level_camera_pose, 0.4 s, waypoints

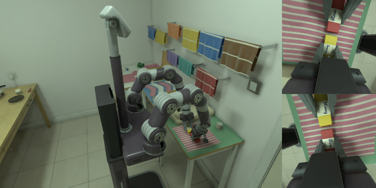R 337 893 868, -10 94 33, 96 0 29, 35. L 310 891 964, 9 94 -34, -96 -1 -29, 35. Base. Camera 927, -3 50 86, 100 6 0
R584723467490594533596500529035 L577723491509594466404499471035 B500500500

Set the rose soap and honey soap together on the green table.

R585727468491594533596499529030 L579726490510594467404500471031
